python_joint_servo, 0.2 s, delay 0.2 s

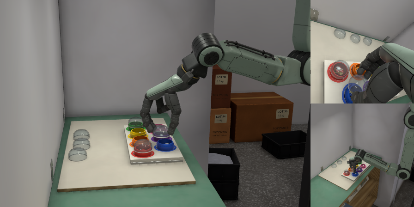R joints -1 -7 115 -28 -83 48, 500 -77 90, 1 0 -100, 64 -77 0, 42, tips 19 25 148, 31 86 150, 8 86 150, -13 51 67. Torso joints 796. Base. Camera 906 919 464, -35 -90 -27, -93 36 1
arm.servo_j([-0.013, -0.120, 1.999, -0.488, -1.446, 0.843])
arm.gripper.move(0.042)
arm.move_thumb(0.019, 0.025, 0.148)
arm.move_index(0.031, 0.086, 0.150)
arm.move_middle(0.008, 0.086, 0.150)
arm.move_ring(-0.013, 0.051, 0.067)
torso.move(0.796)
base.move(0.000, 0.000, 0.000)

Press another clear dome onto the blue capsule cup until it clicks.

arm.servo_j([0.000, -0.166, 1.983, -0.491, -1.390, 0.859])
arm.gripper.move(0.027)
arm.move_thumb(0.020, 0.036, 0.147)
arm.move_index(0.030, 0.080, 0.149)
arm.move_middle(0.008, 0.081, 0.148)
